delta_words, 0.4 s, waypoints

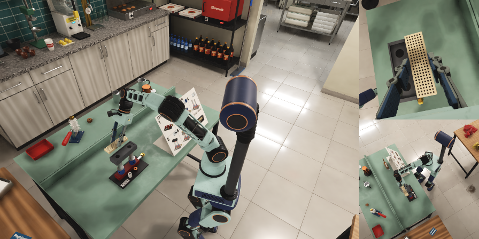R -349 962 895, -30 87 -39, -81 -1 59, 41. Base. Camera 1199, 1 66 75, 100 -1 0

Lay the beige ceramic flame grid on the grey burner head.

R right 30 down 6 near 20 close 10 B500500500
